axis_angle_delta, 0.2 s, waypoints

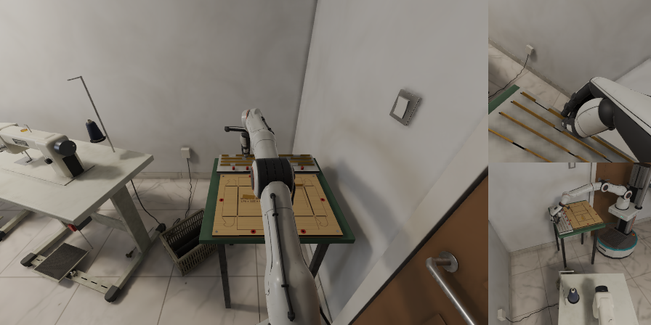R 886 -256 851, 0 2 -100, 92 -39 -1, 0, tips 22 57 176, 34 76 178, 9 76 178, -14 58 92, -30 56 83. Base. Head -23 36. Camera 23 121 1473, 74 -32 -59, -39 -92 0

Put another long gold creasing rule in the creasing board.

position: -0.1 0.0 -0.3; rotation: 0.10 0.99 0.02 0.2; thumb: 0.1 1.7 -0.6; index: -0.2 -0.8 -0.4; middle: -0.1 -0.8 -0.4; ring: 0.0 0.0 -0.4; little: 0.1 0.1 -0.4
